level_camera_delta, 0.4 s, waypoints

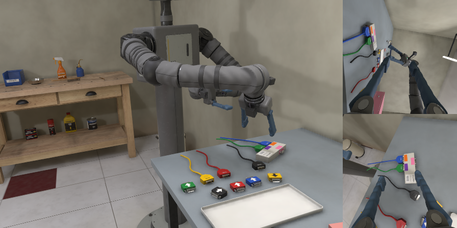R 296 364 984, 25 81 53, 78 15 -60, 90. L 224 305 1190, 45 0 -89, 0 -100 0, 62. Camera 492, -2 29 96, 100 6 0

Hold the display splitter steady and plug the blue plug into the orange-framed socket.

R486482500501499500500 L500500500500500500500
